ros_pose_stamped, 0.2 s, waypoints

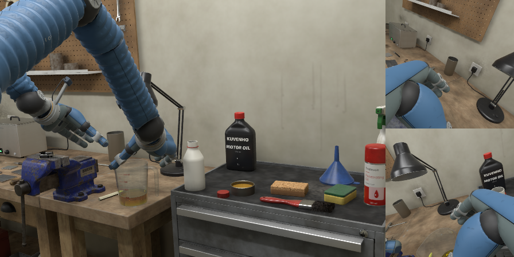R 863 64 127, 12 78 -62, 99 -15 0, 154, tips 26 -17 196, 37 167 198, 7 168 200, -22 168 194. L 876 262 180, 63 -38 -68, -51 -86 0, 150, tips 26 13 198, 37 -163 199, 7 -163 200, -22 -164 194. Camera -217 -908 490, 81 55 -19, 55 -83 -6
right_pose: {position: {x: 0.8625, y: 0.0639, z: 0.1272}, orientation: {x: -0.681, y: -0.588, z: -0.331, w: 0.285}}
right_gripper: {position: 0.1536}
right_thumb: {thumb_x: 0.0264, thumb_y: -0.0174, thumb_z: 0.1964}
right_index: {index_x: 0.0371, index_y: 0.1671, index_z: 0.1985}
right_middle: {middle_x: 0.0070, middle_y: 0.1679, middle_z: 0.1996}
right_ring: {ring_x: -0.0220, ring_y: 0.1685, ring_z: 0.1937}
left_pose: {position: {x: 0.8761, y: 0.2623, z: 0.1801}, orientation: {x: 0.884, y: -0.243, z: 0.384, w: 0.108}}
left_gripper: {position: 0.1502}
left_thumb: {thumb_x: 0.0264, thumb_y: 0.0133, thumb_z: 0.1976}
left_index: {index_x: 0.0370, index_y: -0.1626, index_z: 0.1995}
left_middle: {middle_x: 0.0070, middle_y: -0.1629, middle_z: 0.1996}
left_ring: {ring_x: -0.0223, ring_y: -0.1640, ring_z: 0.1938}

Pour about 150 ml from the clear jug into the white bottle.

right_pose: {position: {x: 0.8634, y: 0.0647, z: 0.1284}, orientation: {x: -0.681, y: -0.588, z: -0.331, w: 0.284}}
right_thumb: {thumb_x: 0.0263, thumb_y: -0.0173, thumb_z: 0.1964}
right_index: {index_x: 0.0371, index_y: 0.1670, index_z: 0.1985}
right_middle: {middle_x: 0.0070, middle_y: 0.1678, middle_z: 0.1996}
right_ring: {ring_x: -0.0221, ring_y: 0.1684, ring_z: 0.1937}
left_pose: {position: {x: 0.8761, y: 0.2632, z: 0.1803}, orientation: {x: 0.884, y: -0.244, z: 0.385, w: 0.107}}
left_thumb: {thumb_x: 0.0266, thumb_y: 0.0127, thumb_z: 0.1979}
left_index: {index_x: 0.0369, index_y: -0.1626, index_z: 0.1995}
left_middle: {middle_x: 0.0071, middle_y: -0.1631, middle_z: 0.1996}
left_ring: {ring_x: -0.0222, ring_y: -0.1635, ring_z: 0.1935}
